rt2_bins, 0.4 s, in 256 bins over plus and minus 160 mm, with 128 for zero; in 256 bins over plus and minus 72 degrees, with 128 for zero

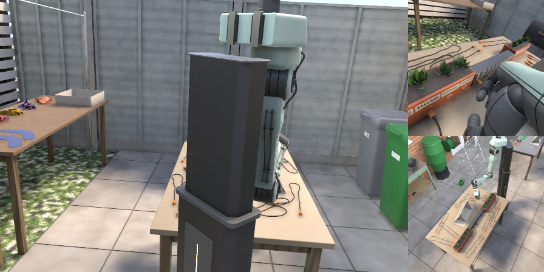R 395 361 141, -27 8 -96, 29 96 0, 15, tips 22 32 128, 23 80 131, 8 53 90, -13 49 79. Base. Camera -731 -655 803, 62 73 -30, 77 -63 5

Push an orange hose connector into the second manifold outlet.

0 128 128 100 128 128 128 221 128 128 128 128 128 128 128 128 128 128 128 128 128 128 128
